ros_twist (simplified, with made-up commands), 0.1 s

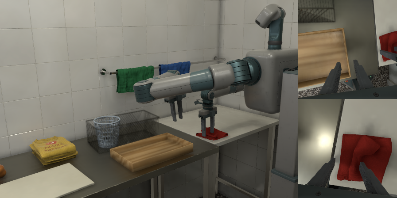R 484 17 37, 1 -5 -100, 13 -99 5, 71. L 488 263 182, 1 -14 -99, 7 -99 14, 37. Base. Camera -841 1286 710, 83 -51 -24, -53 -85 -2

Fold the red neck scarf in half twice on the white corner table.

right_twist: {linear: {x: 0.004, y: -0.034, z: 0.022}, angular: {x: 0.43, y: 0.05, z: 0.00}}
right_gripper: {position: 0.068}
left_twist: {linear: {x: 0.000, y: 0.000, z: 0.000}, angular: {x: 0.00, y: 0.00, z: 0.00}}
left_gripper: {position: 0.037}
cmd_vel: {linear: {x: 0.000, y: 0.000}, angular: {z: 0.00}}
